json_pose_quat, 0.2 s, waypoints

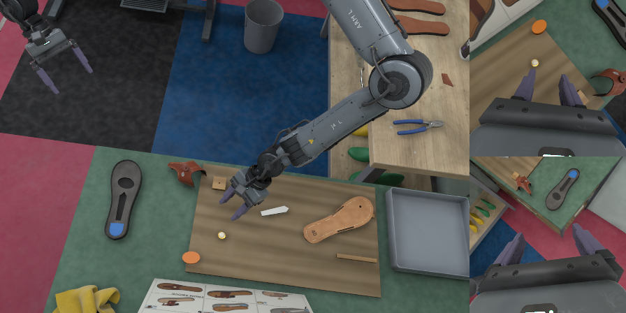R 472 -54 257, -7 62 -78, 100 4 -6, 94. L 322 459 92, 57 -4 -82, -9 -100 -1, 48. Base. Camera 607 686 1119, -35 -30 -89, -76 64 8
{"right": {"position": [0.472, -0.054, 0.257], "rotation": [0.258, -0.662, -0.672, -0.206], "gripper": 0.094}, "left": {"position": [0.322, 0.459, 0.092], "rotation": [0.009, 0.953, -0.046, 0.301], "gripper": 0.048}, "base": [0.000, 0.000, 0.000]}

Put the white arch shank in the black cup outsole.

{"left": {"position": [0.278, 0.486, 0.092], "rotation": [0.028, 0.948, -0.103, 0.300]}}
